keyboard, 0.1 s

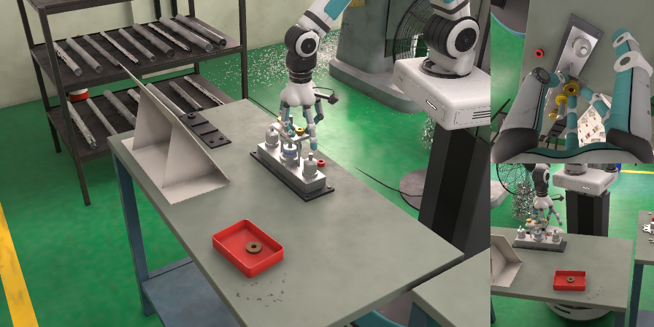R 127 693 1258, 0 100 0, -100 0 -2, 30, tips 0 -23 146, 90 -29 145, 14 18 146, -13 18 146, -90 -29 144. Base. Camera 857, -2 54 84, 100 3 0

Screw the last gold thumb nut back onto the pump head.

> a5 r1 q3 z23 thumb 0 -4 0 index 2 -1 -2 middle 2 3 0 ring -2 3 0 little -3 -1 -2
